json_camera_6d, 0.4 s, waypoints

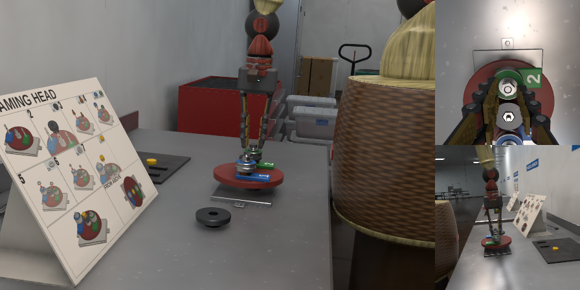R 90 -14 1168, -6 97 24, 98 10 -18, 26. Camera 373, 5 -97 -23
{"arm": {"position": [0.090, -0.014, 1.168], "rotation": [0.196, -0.220, 0.956, 0.979, 0.101, -0.178], "gripper": 0.026}}

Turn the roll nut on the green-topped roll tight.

{"arm": {"position": [0.094, -0.014, 1.170], "rotation": [-0.669, -0.208, 0.713, 0.741, -0.115, 0.662], "gripper": 0.026}}
